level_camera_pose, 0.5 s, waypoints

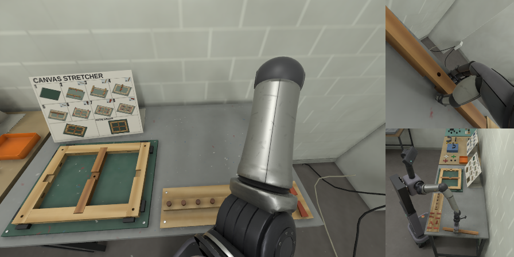R 369 581 432, 0 100 0, 100 0 -3, 35, tips 12 15 104, 18 63 105, 3 63 105, -11 63 102. Base. Head -43 48. Camera 587, 0 74 67, 100 0 0
R592645358500600500600500497035t500500500i500500500m500500500r500500500 B500500500 E500500

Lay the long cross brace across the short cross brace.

R592645358500600500600500497012t501507500i500491500m500492500r500490500
